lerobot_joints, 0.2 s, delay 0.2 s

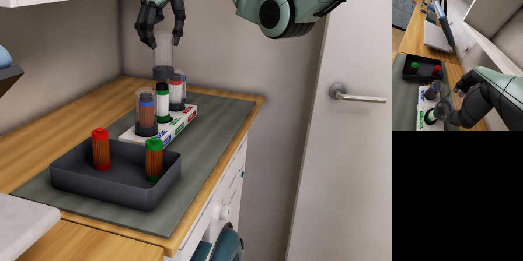R joints 15 44 75 40 -111 -70, 705 -36 270, -1 0 -100, 31 95 0, 48, tips 19 21 149, 31 89 150, 8 88 150, -14 52 68. Torso joints 825. Camera -35 692 474, 59 -70 -41, -75 -66 4
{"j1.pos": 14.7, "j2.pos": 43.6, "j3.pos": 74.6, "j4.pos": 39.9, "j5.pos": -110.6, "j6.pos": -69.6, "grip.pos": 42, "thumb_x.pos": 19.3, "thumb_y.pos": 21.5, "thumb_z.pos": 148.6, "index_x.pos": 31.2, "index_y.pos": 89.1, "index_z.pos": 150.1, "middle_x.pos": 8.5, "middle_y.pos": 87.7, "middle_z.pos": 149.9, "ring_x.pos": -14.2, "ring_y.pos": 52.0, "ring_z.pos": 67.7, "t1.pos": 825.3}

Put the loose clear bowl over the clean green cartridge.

{"j1.pos": 14.4, "j2.pos": 43.5, "j3.pos": 72.9, "j4.pos": 39.7, "j5.pos": -109.4, "j6.pos": -71.9, "grip.pos": 29, "thumb_x.pos": 21.2, "thumb_y.pos": 45.3, "thumb_z.pos": 144.5, "index_x.pos": 29.7, "index_y.pos": 76.5, "index_z.pos": 147.9, "middle_x.pos": 8.2, "middle_y.pos": 76.4, "middle_z.pos": 146.8, "ring_x.pos": -14.2, "ring_y.pos": 52.0, "ring_z.pos": 67.7, "t1.pos": 825.3}
